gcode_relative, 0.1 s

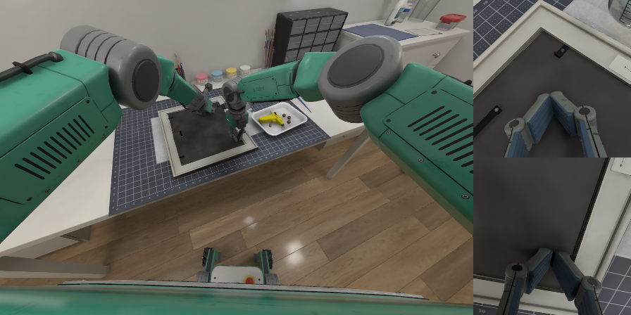R 596 12 790, -1 -1 -100, 45 -89 1, 4. L 780 153 791, 65 -14 -75, -22 -98 -1, 0. Base. Camera 113 0 1279, 61 2 -79, 3 -100 0

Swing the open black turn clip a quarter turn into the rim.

T1 G91 G1 X0.7 Y0.7 Z0.0 A0.2 B0.0 C-0.5 S0.0
T2 G91 G1 X-0.3 Y0.0 Z0.0
